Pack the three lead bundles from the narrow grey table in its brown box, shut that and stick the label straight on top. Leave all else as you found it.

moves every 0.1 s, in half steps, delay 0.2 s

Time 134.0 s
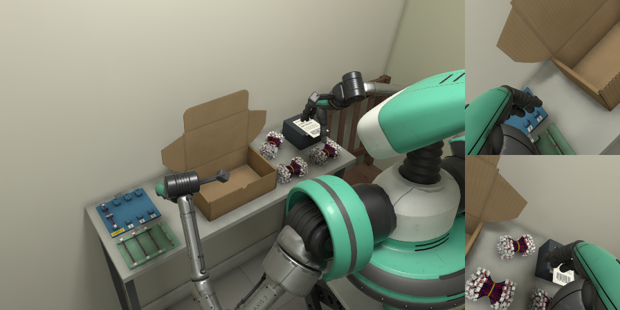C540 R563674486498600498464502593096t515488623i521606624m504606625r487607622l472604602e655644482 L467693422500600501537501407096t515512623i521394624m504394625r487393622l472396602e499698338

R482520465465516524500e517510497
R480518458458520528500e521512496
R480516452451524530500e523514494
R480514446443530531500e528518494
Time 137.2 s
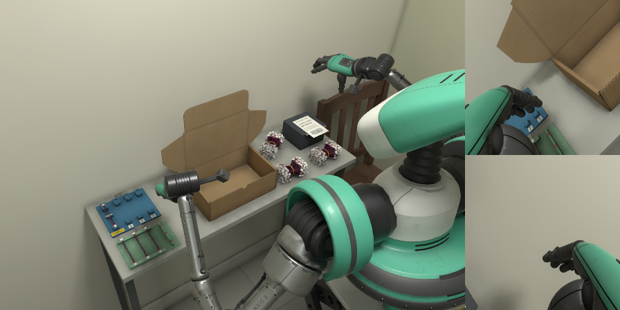C540 R583666542492587548423464553096t515488623i521606624m504606625r487607622l472604602e672672472 L467692422499600501537501407096t515512623i521394624m504394625r487393622l472396602e499698338

R544544470455498492500e499510496
R541536473462498493500e501508496
R535526476472498494500e503506497
R527520482477498494500e503504497
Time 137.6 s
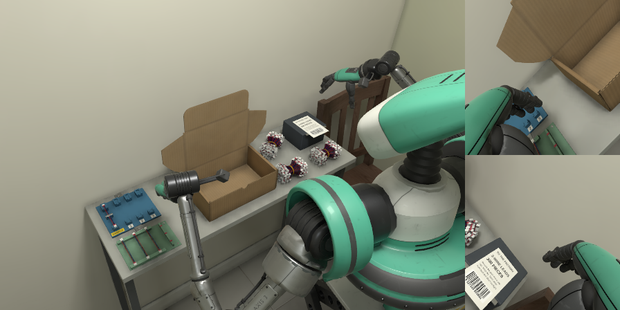C540 R592677535497599515422488561096t515488623i521606624m504606625r487607622l472604602e671676471 L467692421500600501537501407096t515512623i521394624m504394625r487393622l472396602e499698338

R518512487484498496500e501502499
R510504493490498499500e499502499
R504502496
hold
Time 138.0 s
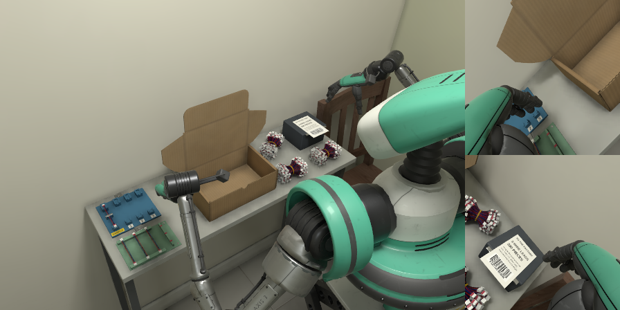C540 R597681531500600501421500561096t515488623i521606624m504606625r487607622l472604602e672677471 L467692422500600501537501407096t515512623i521394624m504394625r487393622l472396602e499698338

R500500500
hold
B500500502
B497503512
B492507530
B487512548
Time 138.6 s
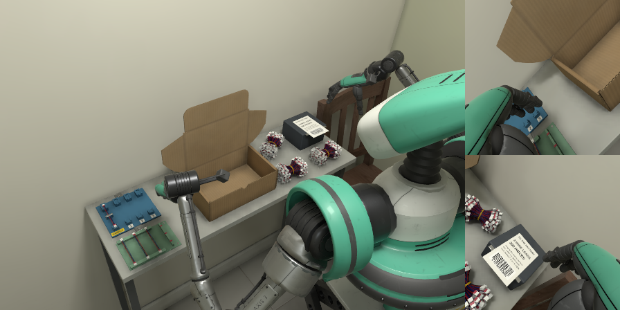C540 R598681530500600500421500561096t515488623i521606624m504606625r487607622l472604602e671677471 L467692421500600501537501407096t515512623i521394624m504394625r487393622l472396602e499698338

B484514558
B484514557
B487511548
B492507531
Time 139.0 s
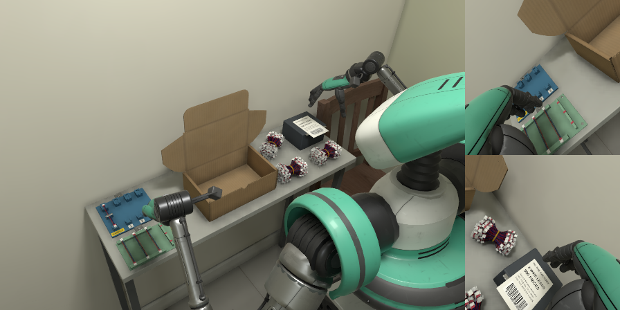C540 R578681524500600500414500551096t515488623i521606624m504606625r487607622l472604602e658677473 L461692400499600500548501412096t515512623i521394624m504394625r487393622l472396602e502698321

hold
hold
hold
hold
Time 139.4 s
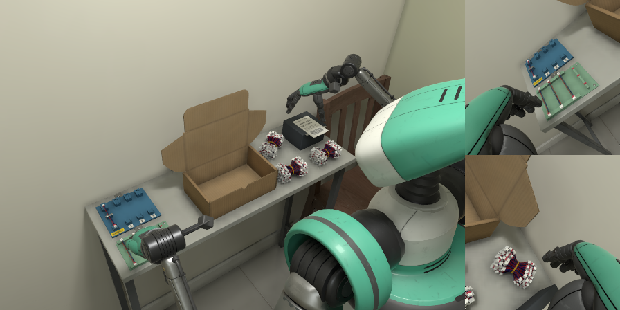C540 R562681516500600500409500542096t515488623i521606624m504606625r487607622l472604602e647677473 L457692381499600501556501417096t515512623i521394624m504394625r487393622l472396602e506698307

hold
E499500
E486497
E458491
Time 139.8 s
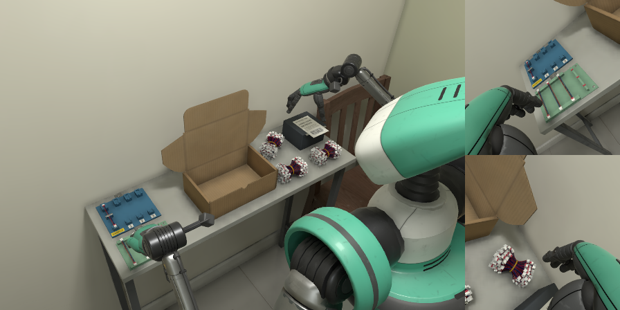C540 R562681517500600500410500543096t515488623i521606624m504606625r487607622l472604602e647677474 L457692383499600500556501417096t515512623i521394624m504394625r487393622l472396602e506698308

E424483
E398477
E391476
E406479
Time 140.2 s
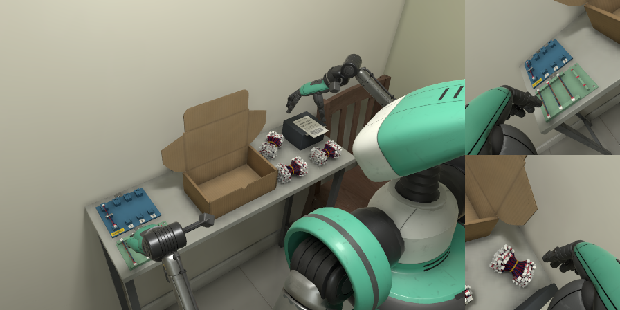C540 R562681517500600500410500543096t515488623i521606624m504606625r487607622l472604602e647677473 L457692383499600500556501417096t515512623i521394624m504394625r487393622l472396602e506698308

E438487
hold
hold
hold
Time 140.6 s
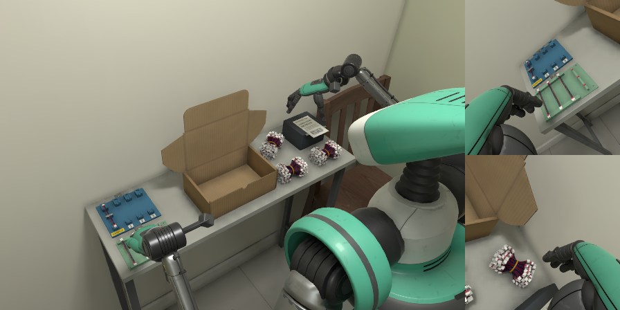C540 R562681517500600500410500543096t515488623i521606624m504606625r487607622l472604602e647677473 L457692382499600501556501417096t515512623i521394624m504394625r487393622l472396602e506698308

hold
hold
hold
R493514481500512500500t500502501i500498501m500497500r500497500l500498501
R483532461500526500500t500508501i500492501m500492500r500492500l500494503
